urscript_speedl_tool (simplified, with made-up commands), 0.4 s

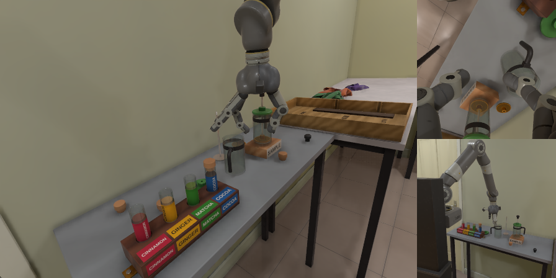R 125 202 582, 2 100 9, -98 0 21, 49, tips 0 -37 176, 30 125 157, 0 35 178, -30 123 159. Base. Camera 382, -4 36 93, 99 10 0

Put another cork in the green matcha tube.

speedl(in_tool([-0.164, -0.150, 0.027, -0.06, -0.06, -0.62]), a=5)
rq_move(173)
set_thumb([0.000, 0.000, 0.000])
set_index([0.000, 0.000, 0.000])
set_middle([0.000, 0.000, 0.000])
set_ring([0.000, 0.000, 0.000])
set_base([0.000, 0.000, 0.000])
